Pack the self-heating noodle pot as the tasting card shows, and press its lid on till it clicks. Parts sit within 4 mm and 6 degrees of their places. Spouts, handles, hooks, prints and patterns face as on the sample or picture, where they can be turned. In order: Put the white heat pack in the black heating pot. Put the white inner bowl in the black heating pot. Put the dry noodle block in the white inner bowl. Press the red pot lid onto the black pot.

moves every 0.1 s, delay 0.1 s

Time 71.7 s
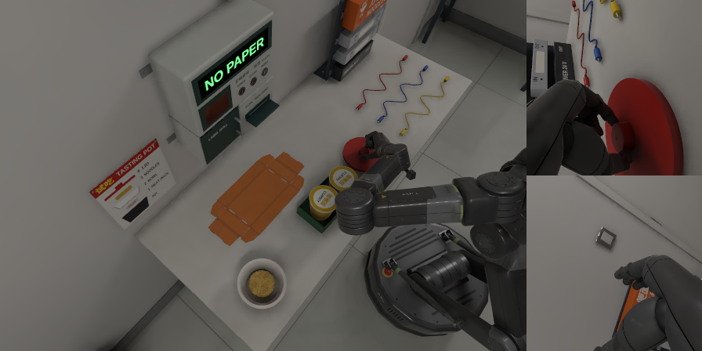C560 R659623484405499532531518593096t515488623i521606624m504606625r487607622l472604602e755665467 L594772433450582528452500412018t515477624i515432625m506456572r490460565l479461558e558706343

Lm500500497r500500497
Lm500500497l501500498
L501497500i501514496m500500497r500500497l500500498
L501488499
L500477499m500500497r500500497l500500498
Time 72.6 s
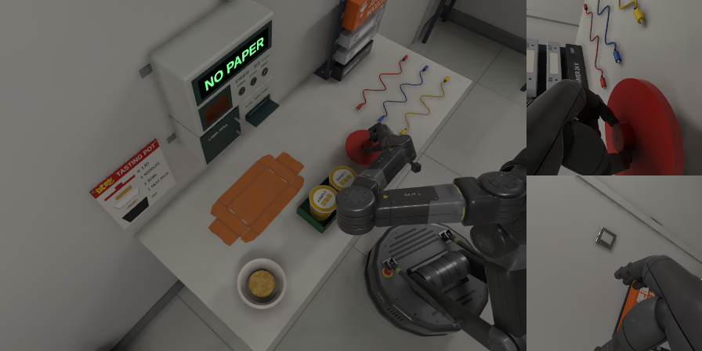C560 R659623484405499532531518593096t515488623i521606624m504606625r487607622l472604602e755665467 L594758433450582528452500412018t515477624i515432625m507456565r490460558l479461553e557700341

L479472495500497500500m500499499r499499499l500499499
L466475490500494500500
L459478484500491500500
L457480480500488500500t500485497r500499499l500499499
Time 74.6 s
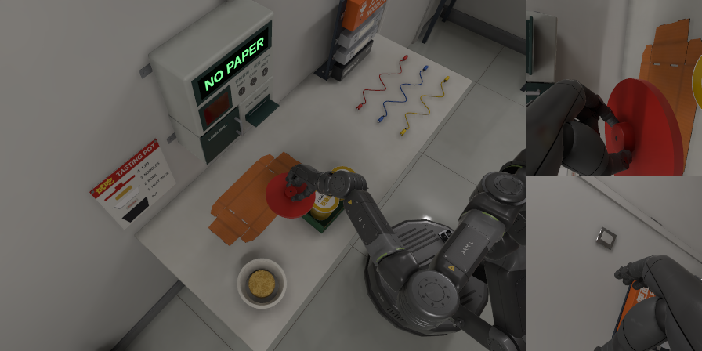C560 R659623483405499532531518593096t515488623i521606624m504606625r487607622l472604602e755665467 L519733369445582484529500404018t515477624i515432625m507455563r490458556l478458550e581681283

L475505454499487500500e513498489
L476505454499487501500e512498490
L477506454500487501500e511499491
L480508453500487500500e510499493
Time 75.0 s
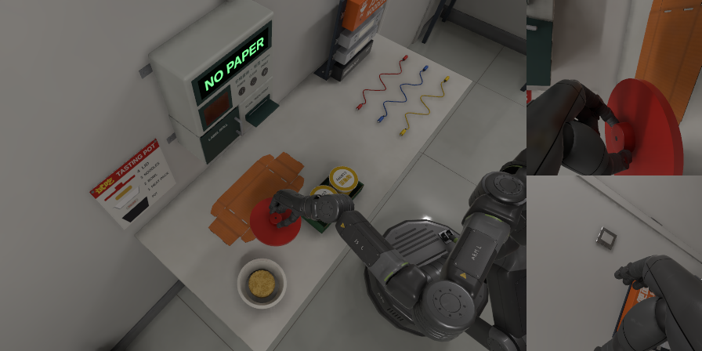C560 R659623483405498532531518593096t515488623i521606624m504606625r487607622l472604602e755665467 L507736349449582473546500411018t515477624i515432625m507455563r490458556l478458550e587680278

L483510452500487500500e510501493
L485512452500486500500e508503494
L490513454500486500500e509504493
L494514457499488500500e509504494
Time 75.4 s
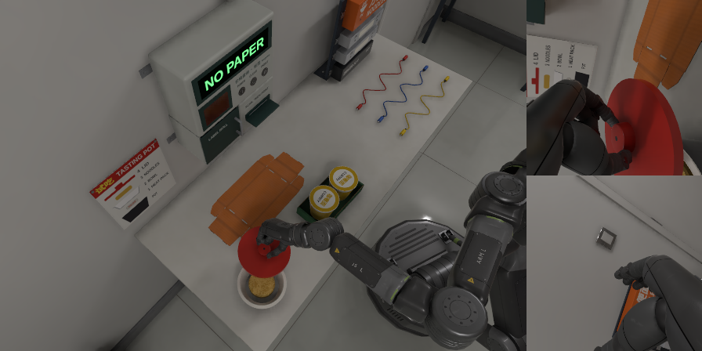C560 R659623483405498532531518593096t515488623i521606624m504606625r487607622l472604602e755665467 L499741327456582464563500422018t515477624i515432625m507455563r490458556l478458550e591681275

L499512466499491501500e509504494
L501508477500494501500e508503495
L501503489500497500500e503502498
L501501497
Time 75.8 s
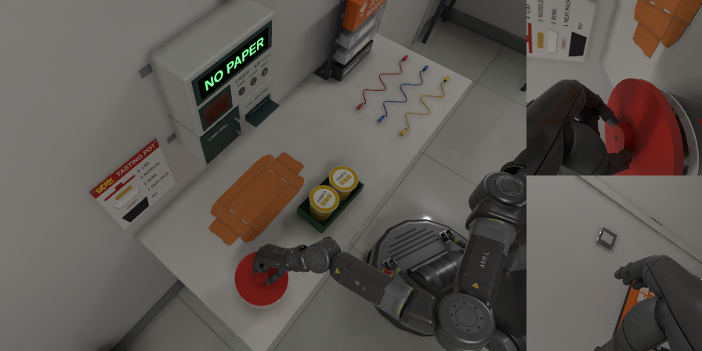C560 R659623483405498532531518593096t515488623i521606624m504606625r487607622l472604602e755665467 L498746312460582458573501432018t515477624i515432625m507455563r490458556l478458550e595682272

hold
hold
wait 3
L501498502
hold
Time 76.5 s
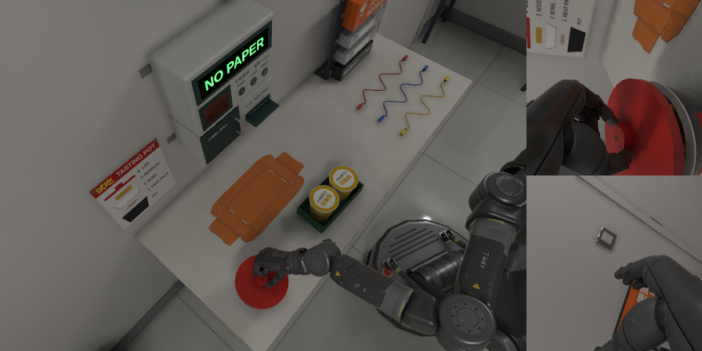C560 R659623483405498532531518593096t515488623i521606624m504606625r487607622l472604602e755665467 L498747311461582458574500433018t515477624i515432625m507455563r490458556l478458550e595683272

hold
hold
L500507501500500499500
L500514501500500498500
L500514502
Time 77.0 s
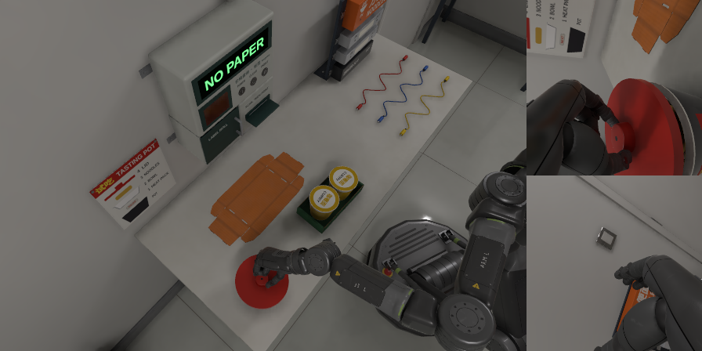C560 R659623483405498532531518593096t515488623i521606624m504606625r487607622l472604602e755665467 L498748311462582458574500433018t515477624i515432625m507455563r490458556l478458550e595683272

L500511502
L501509501
L501508501
L501508501
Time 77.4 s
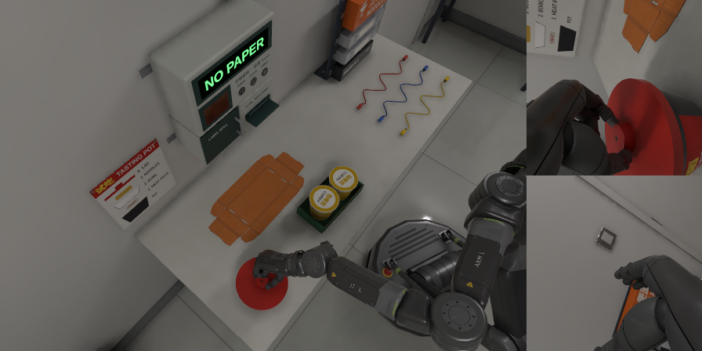C560 R659623483405499532531518593096t515488623i521606624m504606625r487607622l472604602e755665467 L498753311463583458574499433018t515477624i515432625m507455563r490458556l478458550e593684273

L500511500
L500514500500500499500
L500516500
L500516499
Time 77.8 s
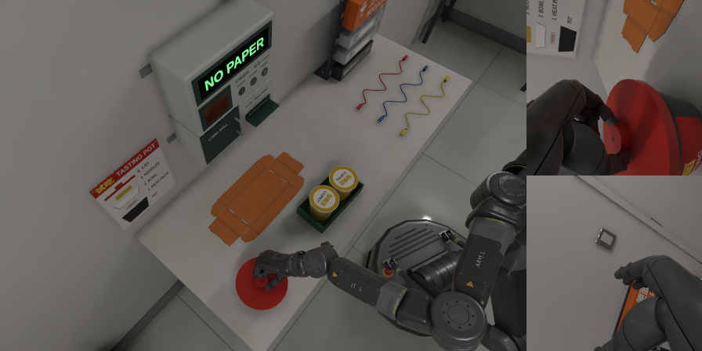C560 R660623483405498532531518593096t515488623i521606624m504606625r487607622l472604602e755665467 L498754312461582458574500433018t512477624i515432625m507455563r490458556l478458550e593686274

hold
hold
hold
L500509499t504489498i502510498r500499500
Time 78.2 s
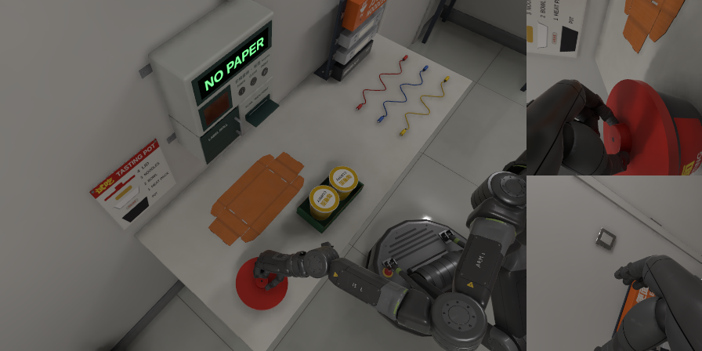C560 R660623484405498532531518593096t515488623i521606624m504606625r487607622l472604602e755665467 L498755312461582458574502433019t511477624i515432625m507455563r490458556l478458550e593686273

L500502499t501496500i500503500r500499500
L499496499t500501500i500499500r500501500e500495500
L501487499t500501500r500501500e503494498
L504475501t499502500i500498500e507490496
